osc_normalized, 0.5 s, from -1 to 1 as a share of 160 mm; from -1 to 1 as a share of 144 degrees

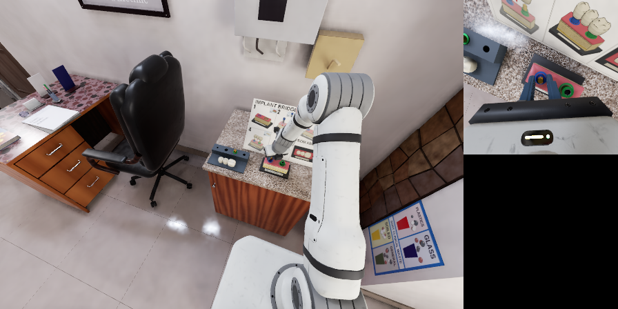R 607 188 89, 25 16 -95, 51 -86 -1, 23. Base. Camera -5 178 814, 59 23 -77, 36 -93 0

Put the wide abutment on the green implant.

[0.003, 0.014, 0.081, 0.000, 0.000, 0.000, 0.39, 0.000, 0.000, 0.000]
